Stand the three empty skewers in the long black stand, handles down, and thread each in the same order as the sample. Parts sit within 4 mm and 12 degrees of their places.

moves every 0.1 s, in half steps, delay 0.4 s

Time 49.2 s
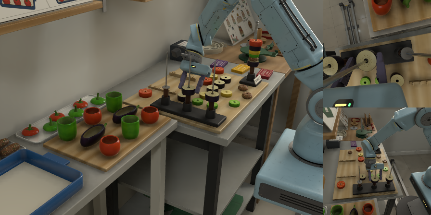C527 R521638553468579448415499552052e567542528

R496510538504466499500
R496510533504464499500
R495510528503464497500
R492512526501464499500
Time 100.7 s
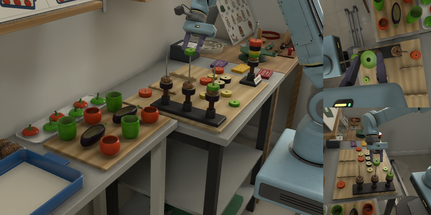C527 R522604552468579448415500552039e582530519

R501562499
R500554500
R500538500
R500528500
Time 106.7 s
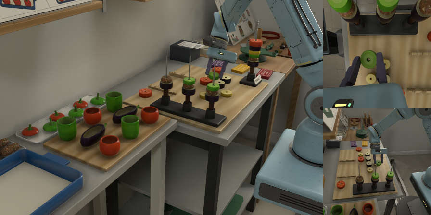C527 R541628571468583453410488541038e580536534

R421442501487518493500
R435446495489514494500
R452454495493508496500
R470464493
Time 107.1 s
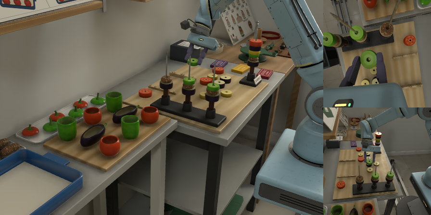C527 R522615572462581455418492556038e574538530

R483474495
R494486497
hold
hold
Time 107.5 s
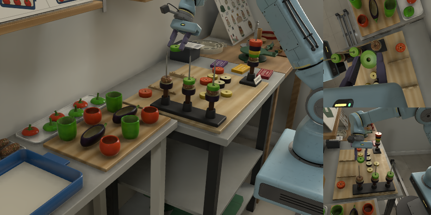C527 R509604571461579453423500564038e571540529

hold
hold
R489500486
R478500471
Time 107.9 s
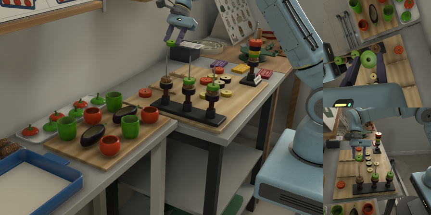C527 R508602570461579453423500563038e571539529

R477502469
R486506480500502500500
R493516490
R497526497
R500540500
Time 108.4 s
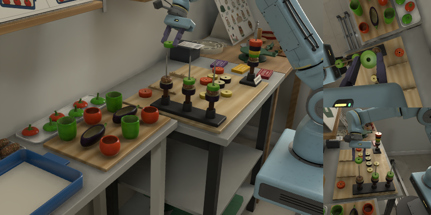C527 R504602566461579453423500563038e570539526

R500554500
R500564500
R500568500
R501564499
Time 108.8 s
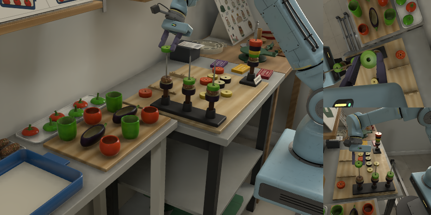C527 R503608565461579453423500564038e568540526

R501554499
R500540500
R500528500
R500514500
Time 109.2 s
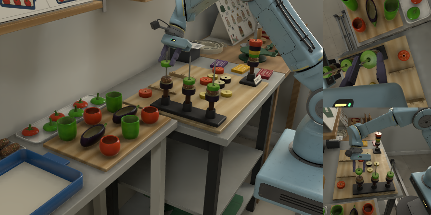C527 R503622565461579453423500564038e564544528

R500506500500500500510
R499502501500500500507
hold
R500500500
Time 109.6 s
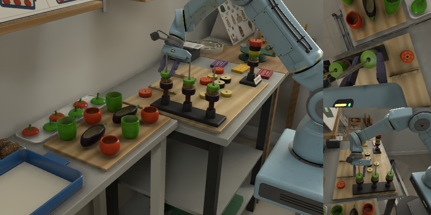C527 R503628565461579453423500564038e562547530

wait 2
R517502520
R537504539499498499500
R554514550491490494500e506520548
R564526552486480492506e502536566
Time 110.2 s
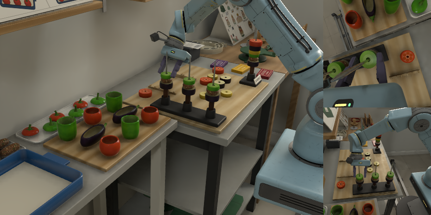C527 R503629565461579453423500564045e562547530

R574538550483472492500
R580544547487466496500
R580546544497466503500
R578546540507468510500
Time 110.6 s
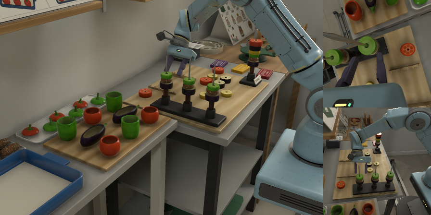C527 R512631573466578448420505560045e563551539

R570540535511476511500
R554536528511482508500
R536530518509490506500
R521524510
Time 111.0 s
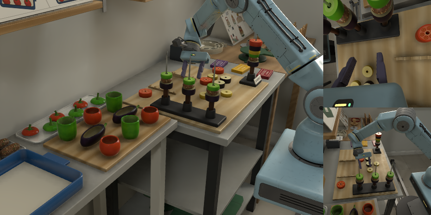C527 R527639582479575437409509541051e566557551

R510514504
hold
hold
R500500500
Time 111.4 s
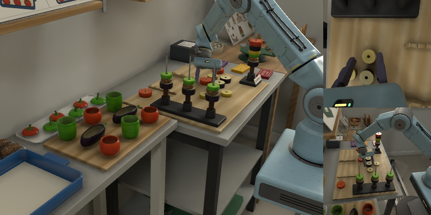C527 R539648589482579441404499528051e571559558

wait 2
R499522493
R497542489
R496544487
R498534490
